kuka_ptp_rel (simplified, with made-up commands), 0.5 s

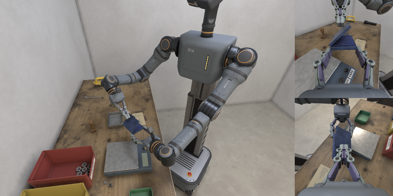R joints 14 34 98 85 -88 -59, 517 -196 172, 19 78 -59, 96 -27 -4, 0. L joints 38 -11 46 67 -96 84, 531 -99 116, -26 -94 -24, -97 26 3, 71. Torso joints 825. Camera 935 306 766, -62 -52 -59, -63 78 -3

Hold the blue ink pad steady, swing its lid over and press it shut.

R: PTP_REL {A1 -0.81, A2 -12.36, A3 5.46, A4 -12.11, A5 -3.26, A6 4.10}
L: PTP_REL {A1 -0.09, A2 -0.08, A3 0.18, A4 -0.10, A5 0.01, A6 0.08}
L: GRIP(58.0)
